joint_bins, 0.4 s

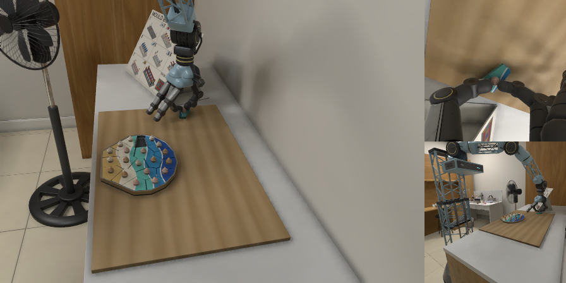R joints -17 89 30 61 -47 42 -142, 733 427 32, -1 1 -100, -95 -31 1, 8, tips 0 -17 159, 30 125 157, 0 14 161, -30 120 161. Torso joints 872. Base. Camera 441 -645 615, 30 78 -54, 94 -32 6

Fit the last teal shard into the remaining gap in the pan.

128 127 128 129 128 128 128 0 128 131 128 128 123 132 128 126 127 128 123 133 128 128 128 128
